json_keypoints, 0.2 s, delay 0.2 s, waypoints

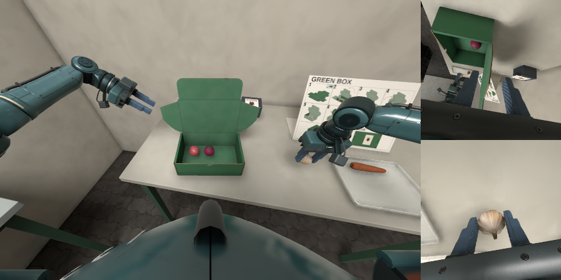R 411 -335 112, 13 -2 -99, 8 100 -1, 42. L 579 231 215, 2 -77 -64, 100 0 4, 40. Base. Head 0 45. Camera 111 0 504, 71 0 -71, 0 -100 0
{"right": {"points": [395.7, -332.1, 230.5, 408.6, -365.4, 111.9, 413.4, -303.6, 111.2]}, "left": {"points": [576.4, 323.3, 291.8, 609.0, 231.0, 216.2, 549.3, 231.1, 214.0]}, "base": [0.0, 0.0, 0.000], "head": [0.000, 0.785]}

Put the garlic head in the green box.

{"right": {"points": [410.5, -273.1, 233.5, 423.3, -305.1, 114.8, 428.7, -246.0, 114.3]}, "left": {"points": [575.6, 322.0, 292.0, 608.0, 230.4, 215.6, 548.3, 230.4, 213.6]}, "base": [-0.1, -0.1, 0.000], "head": [0.004, 0.784]}
